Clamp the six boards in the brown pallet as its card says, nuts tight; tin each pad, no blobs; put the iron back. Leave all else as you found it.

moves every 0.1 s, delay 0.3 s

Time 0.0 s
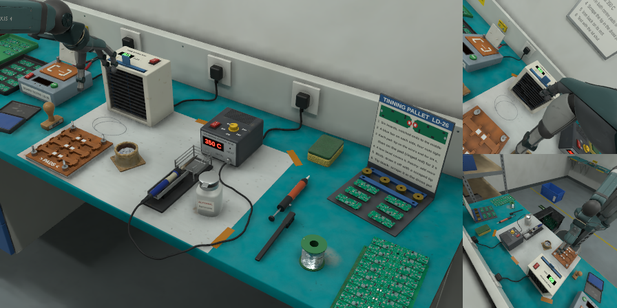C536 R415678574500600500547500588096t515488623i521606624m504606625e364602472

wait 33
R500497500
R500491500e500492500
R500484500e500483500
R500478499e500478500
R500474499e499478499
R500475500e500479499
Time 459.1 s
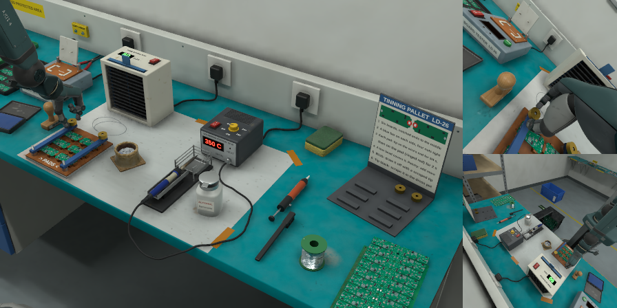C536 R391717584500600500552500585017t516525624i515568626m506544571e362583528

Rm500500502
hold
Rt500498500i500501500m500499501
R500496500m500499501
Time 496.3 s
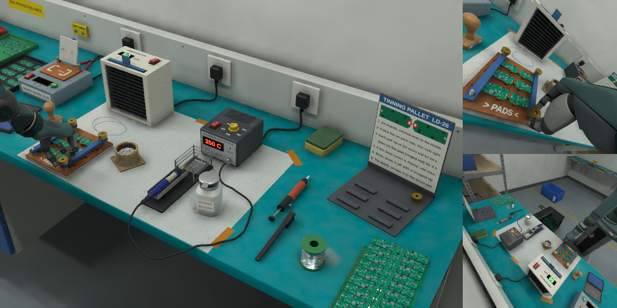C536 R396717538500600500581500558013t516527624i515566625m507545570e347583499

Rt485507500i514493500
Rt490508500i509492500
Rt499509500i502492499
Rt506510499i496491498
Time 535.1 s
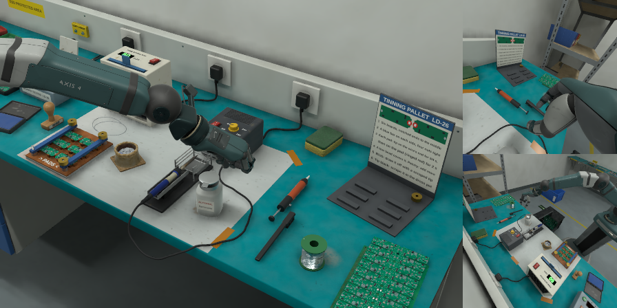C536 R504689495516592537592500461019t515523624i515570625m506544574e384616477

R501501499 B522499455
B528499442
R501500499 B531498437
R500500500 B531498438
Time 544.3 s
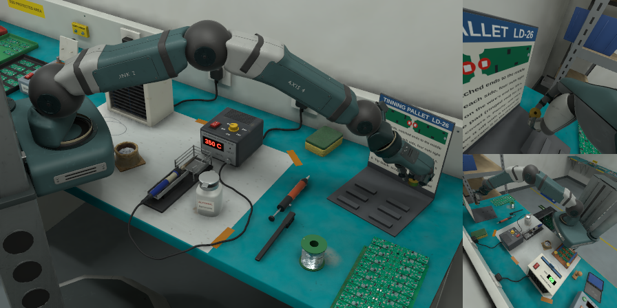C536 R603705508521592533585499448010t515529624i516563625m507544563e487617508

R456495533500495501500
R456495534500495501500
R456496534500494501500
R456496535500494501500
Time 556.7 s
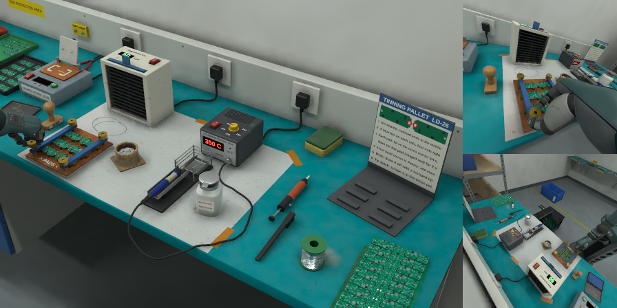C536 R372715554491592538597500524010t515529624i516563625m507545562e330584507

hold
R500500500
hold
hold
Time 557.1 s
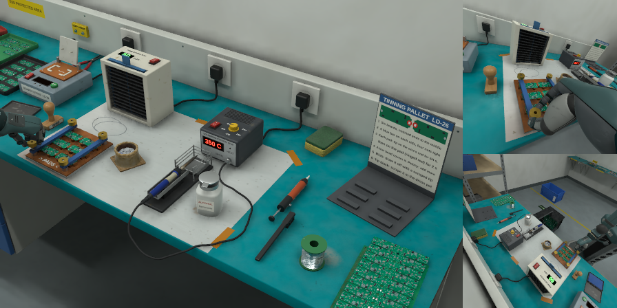C536 R372715554491592538597500524010t515529624i516563625m507545562e330584507

R500502500
R500505500t500507499i500494499
R500505500t500503499i500497499
Rt501500500i500501500
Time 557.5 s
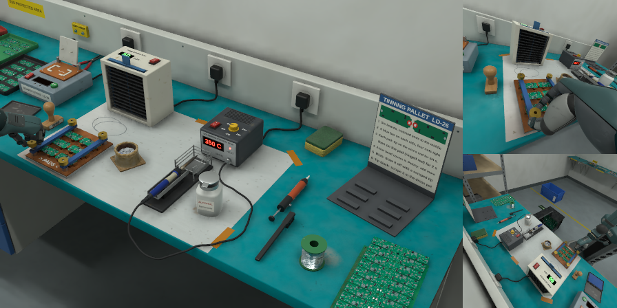C536 R372715554491592538597500524010t515529624i516563625m507545562e331584507

Rt501498500i500503500
Rt500497500i500504500
Rt500497500
hold
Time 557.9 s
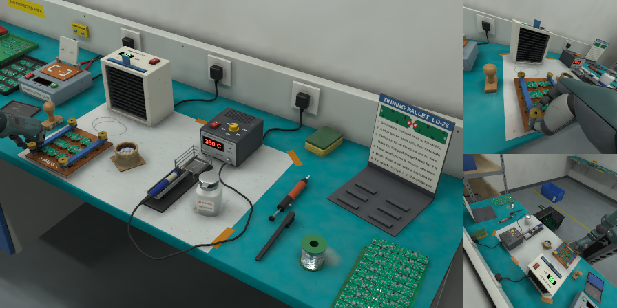C536 R372717554491592538597500524012t515527624i515564625m507545562e331585508

Ri500502500m500499504
Ri500502500m500499506
R500500500498498499500
R500500501496495498500m500500506
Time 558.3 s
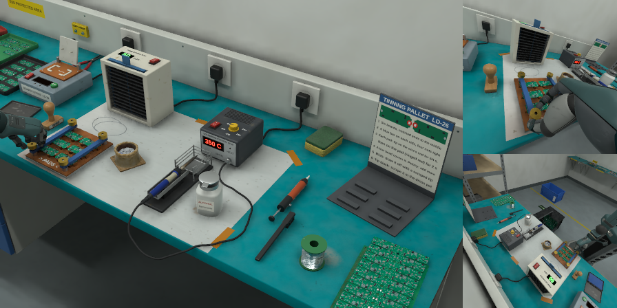C536 R372717554491592538597500524016t515525624i515567625m507545563e332585508

R500499501495493497500m500501504
R500499502494492496500m500501503
R500499502493491497500m500500502
R500500502493491497500m500500502
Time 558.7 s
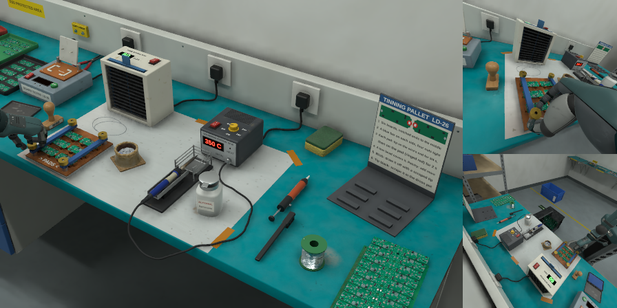C536 R372717554491594533595499530017t515525624i515569625m507544570e331585508

R499500501494491496500
R499500501494491496500m500500502
R500499501494491497500
R500499501494491497500
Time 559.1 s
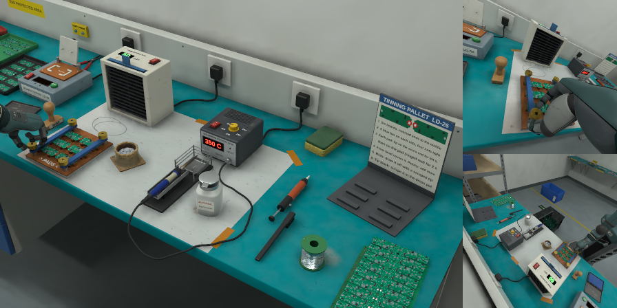C536 R372717554493597522590497543017t515525624i515569625m507544573e330584508

R499500501494491497500
R499500501494491497500
R499500502494491497500
R499500501494491497500
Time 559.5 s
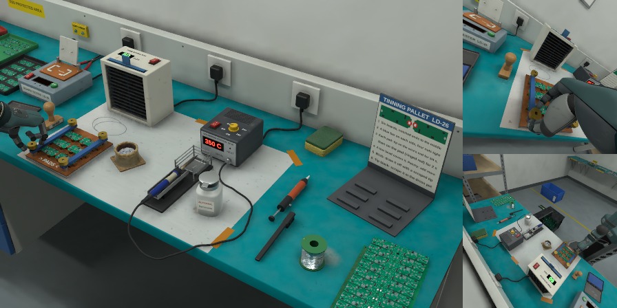C536 R372717554495599512583497555017t515525624i515569625m507544574e329583508

R500500501494492497500
R500500501495493498500
R499500501497495498500
hold
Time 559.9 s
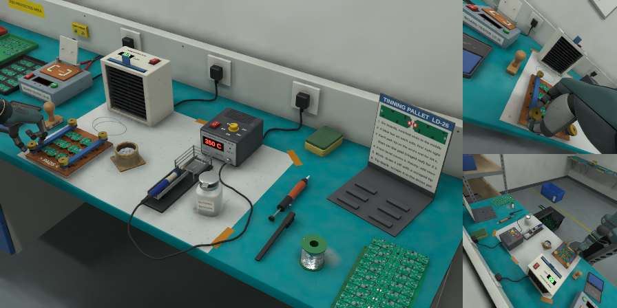C536 R372717554499600503575499566017t515525624i515569625m507544574e329583508

hold
hold
hold
R501500499500501501500
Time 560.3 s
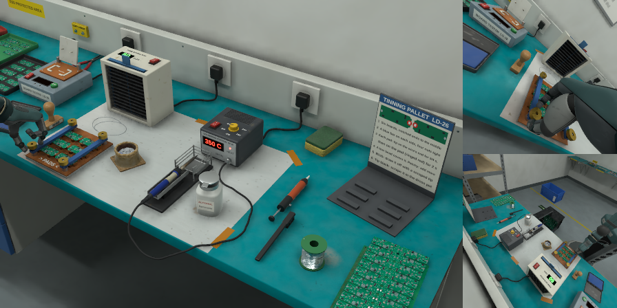C536 R372717555500600500572500569017t515525624i515569625m507544574e328583508

hold
hold
hold
Rt500504500i500496500
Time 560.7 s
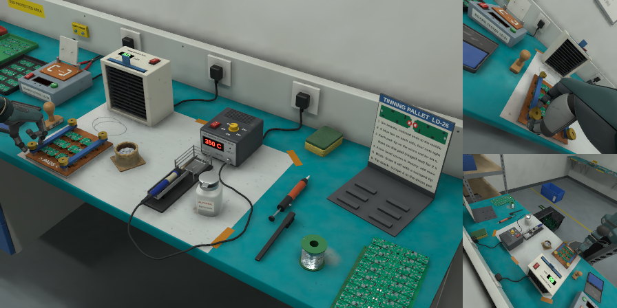C536 R372717554500600500573500569017t515525624i515569625m507544574e328583508

hold
Rt500504500i500496500
Rt500504500i500496500
Rt500499500i500496500
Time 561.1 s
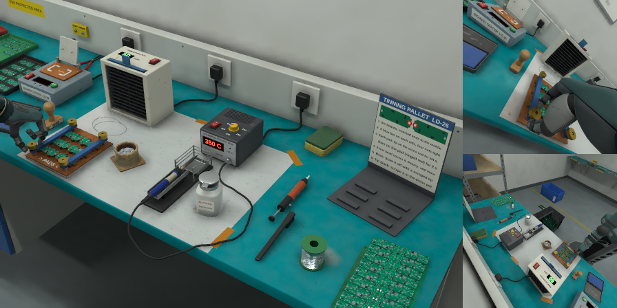C536 R372717554500600500573500569013t515527624i515567625m507544574e328583508

Ri500496500
Rt500503499i500497499
Rt501508498i501494498m500500497
Rt501507499i501496499
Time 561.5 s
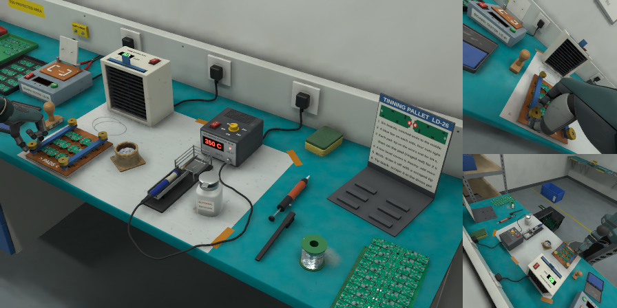C536 R372717555500600500573500569012t515527624i515564626m507544574e328583508

Ri501495499m500500497
Rm500500497
Rm500500497
Rm500500497
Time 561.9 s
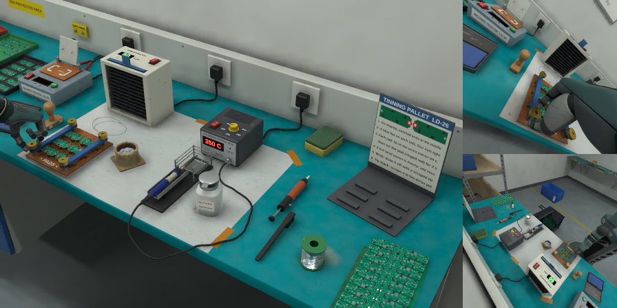C536 R372717554500600500573500569010t515529624i516563625m507544571e328583508

Rm500500497
Rm500500497
Rt501506499i501494498m500500497
hold
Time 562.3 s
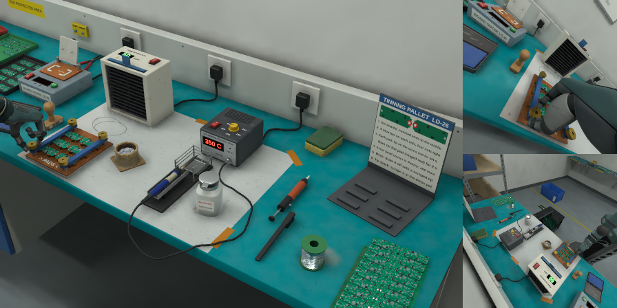C536 R372717554500600500573500569010t515529624i516563625m507544568e328583508

hold
hold
Rt501507498m500500499
hold
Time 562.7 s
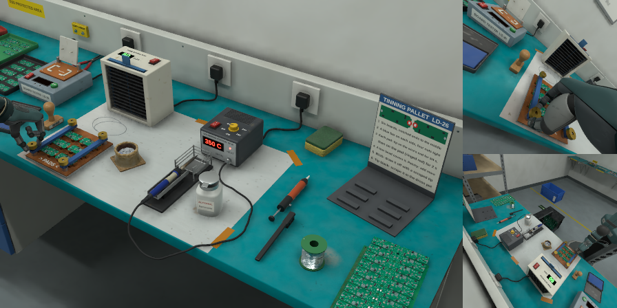C536 R372717554500600500573500569010t515529624i516563625m507544565e328583508

hold
Ri501493498
Rm500501499
hold
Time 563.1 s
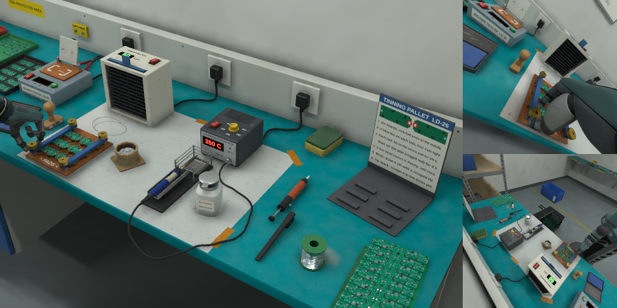C536 R372717554500600500573500569010t515529624i516563625m507544564e328583508

hold
Ri501494498m500500501
Rt500497500i500503500m500499502
Rt499495500i501505500m500499503
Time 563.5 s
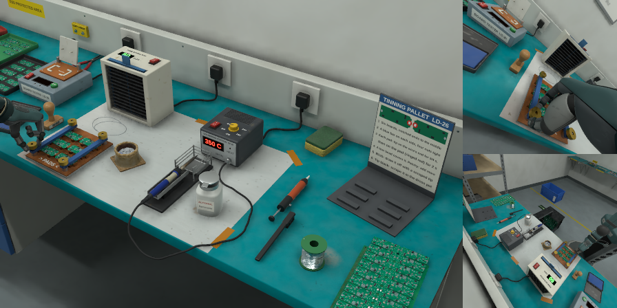C536 R372717554500600500573500569010t515529624i516563625m507545563e328583508

Rt495496500i505504500m500500503
Rt489501500i510500500m500500503
Rt486506500i514495500
Rt488508500i512493500m500500502
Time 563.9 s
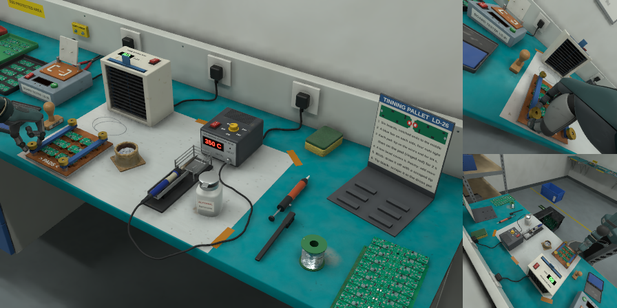C536 R372717554500600500573500569016t514525624i517567625m507544566e328583508

Rt495508500i505492500
Rt503509500i497491499
Rt507510499i493489498m500500501
Rt509506500i495492498
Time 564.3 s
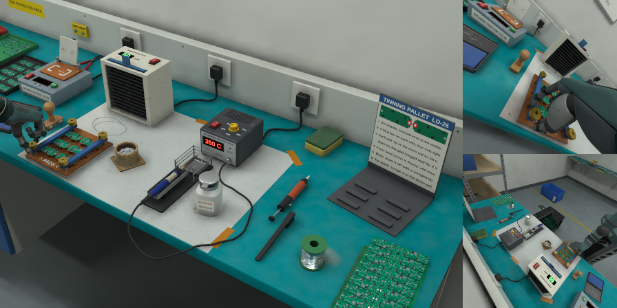C536 R372717554500600500573500569006t499532624i532561625m507545569e328583508

Ri496494498m500500501
Rt508503499i495495497
Rt509504498i494495497
Rt510504498i494495497m500500501
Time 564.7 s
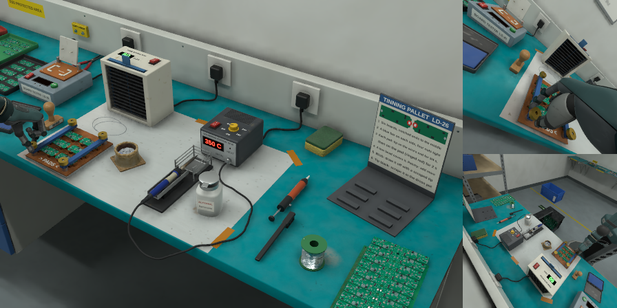C536 R372717555500600500573500569000t503535624i528557625m507545569e328583508

Rt511505498i494495497
Rt511506498i494494497
Rt510507498i494493498
Rt509508498
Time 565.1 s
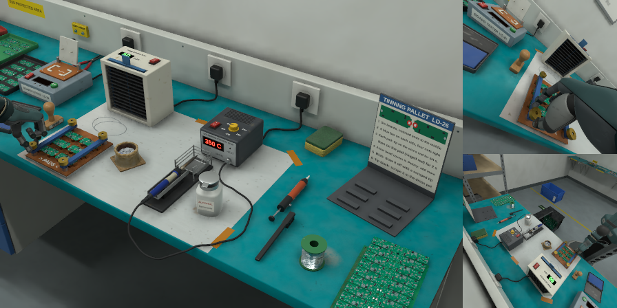C536 R372717555500600500573500569006t507531624i523561625m507544570e329583508

Rt505499500i497501500
Rt503497500i498504500
Rt502495500i498505500
Rt498497500i502504500
